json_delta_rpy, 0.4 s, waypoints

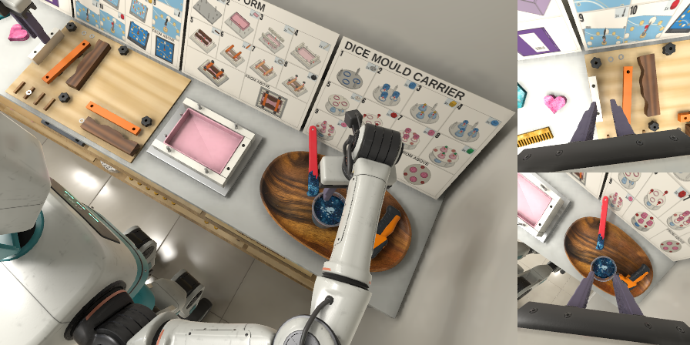R 515 -363 213, 0 0 -100, 63 -78 0, 45. L 388 621 88, 0 -1 -100, 18 -98 1, 32. Base. Camera 238 -361 962, 25 21 -94, 64 -77 0

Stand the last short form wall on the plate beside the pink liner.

{"right": {"position": {"x": 0.0, "y": -0.2, "z": -0.6}}, "left": {"position": {"x": -1.1, "y": 21.3, "z": -9.3}, "rotation": {"roll": 0.8, "pitch": -0.1, "yaw": 0.0}}}
